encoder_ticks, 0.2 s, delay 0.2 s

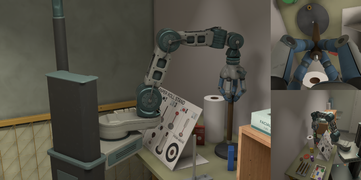R joints 41 7 12 88 0 80 -145, 442 -385 273, 0 0 -100, -14 99 0, 17, tips 0 -18 156, 18 0 157, 0 18 157, -18 0 157. Torso joints 589. Base. Camera -1121 -1092 808, 75 60 -28, 62 -78 -3
2510,2124,2184,3050,2045,2960,395,17,0,-18,156,18,0,157,0,18,157,-18,0,157,589,0,0,2048

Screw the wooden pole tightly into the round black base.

2509,2110,2197,3040,2052,2952,358,2,0,10,139,-21,0,126,0,-22,126,22,0,126,589,0,0,2048
